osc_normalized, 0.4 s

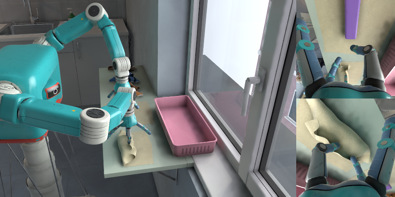R 452 -95 44, 0 -1 -100, -9 100 -1, 42, tips 0 -28 123, 96 0 108, 0 27 123, -96 0 108. L 431 126 98, -1 0 -100, 64 77 -1, 35, tips 0 24 123, 96 0 109, 0 -24 123, -92 0 112. Base. Camera 465 -1093 768, 7 88 -47, 100 -8 -1

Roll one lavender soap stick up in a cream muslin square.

[-0.034, -0.001, 0.004, 0.000, 0.000, 0.000, 0.33, 0.000, 0.000, 0.000, 0.000, 0.000, 0.000, 0.000, 0.000, 0.000, 0.000, 0.000, 0.000, 0.000, 0.000, 0.000, 0.000, 0.000, 0.000, 0.44, 0.000, 0.000, 0.000, 0.000, 0.000, 0.000, 0.000, 0.000, 0.000, 0.000, 0.000, 0.000, 0.000, 0.000, 0.000]
